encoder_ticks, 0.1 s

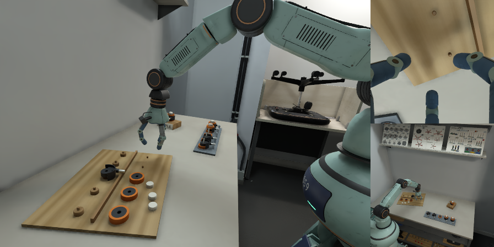R joints 10 55 71 1 46 29, 618 -107 96, 5 -1 -100, 77 -63 4, 60, tips 0 -38 147, 33 19 146, -33 19 147. Torso joints 307. Base. Camera 341 527 391, 23 -93 -29, -96 -26 9
2157,2672,2858,2061,2568,2378,60,0,-38,147,33,19,146,-33,19,147,307,0,0,2048

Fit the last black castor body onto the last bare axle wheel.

2109,2704,2788,2058,2602,2416,60,0,-38,147,33,19,146,-33,19,147,307,0,0,2048
